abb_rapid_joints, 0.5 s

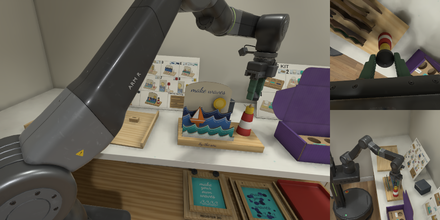R joints 42 52 39 0 89 98, 512 -495 188, 0 0 -100, 64 -76 0, 37. Torso joints 442. Base. Camera -99 -218 377, 91 7 -41, 10 -99 5
MoveAbsJ [41.9,51.6,39.4,-0.1,89.1,98.0], vmax, fine, tool0;
g_MoveTo 36.6;
Set_torso [442.3];
Set_base [0.0,0.0,0.0];

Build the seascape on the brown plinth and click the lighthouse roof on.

MoveAbsJ [41.9,51.9,41.2,-0.1,86.9,98.0], vmax, fine, tool0;
g_MoveTo 0.0;
